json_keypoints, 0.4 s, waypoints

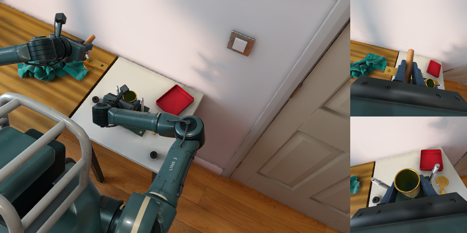R 528 4 148, 77 -13 -63, -15 -99 2, 54. L 552 162 362, 77 -11 -63, -14 -99 1, 17. Base. Camera -45 -272 1138, 49 8 -87, 30 -95 9
{"right": {"points": [435.3, 19.6, 223.6, 533.1, 41.1, 147.8, 522.0, -32.5, 149.1]}, "left": {"points": [459.6, 175.6, 437.8, 549.0, 143.8, 362.1, 554.1, 180.2, 361.8]}, "base": [0.0, 0.0, 0.000]}

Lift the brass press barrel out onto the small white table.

{"right": {"points": [434.4, 20.0, 234.8, 531.5, 36.7, 159.2, 521.9, -27.1, 160.2]}, "left": {"points": [459.0, 175.7, 438.6, 549.6, 151.4, 363.0, 552.6, 172.7, 362.8]}, "base": [-0.1, -0.2, 0.000]}
